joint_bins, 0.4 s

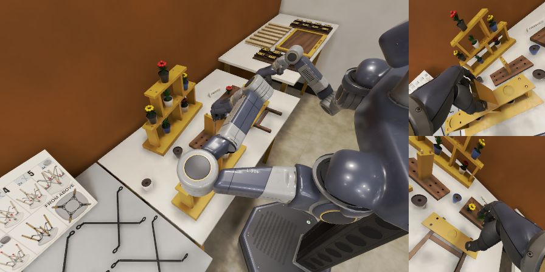R joints 78 50 -55 103 54 -88 -6, 462 -399 193, 0 0 -100, 100 9 0, 52, tips 15 1 124, 15 92 126, 6 43 74, -10 40 66, -22 39 59. L joints 20 94 -77 107 59 -95 80, 464 12 287, 2 -1 -100, -100 5 -3, 36, tips 16 -11 124, 15 -78 125, 7 -45 62, -11 -43 56, -22 -42 51. Torso joints 520. Base. Camera 202 530 846, 37 -55 -74, -84 -54 -2

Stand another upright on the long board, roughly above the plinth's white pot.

128 128 128 128 128 128 128 139 128 128 128 128 128 128 128 128 128 128 128 128 128 128 128 130 123 125 131 123 131 132 55 128 128 128 128 128 128 128 128 128 128 128 128 128 128 128 128 128 128 128
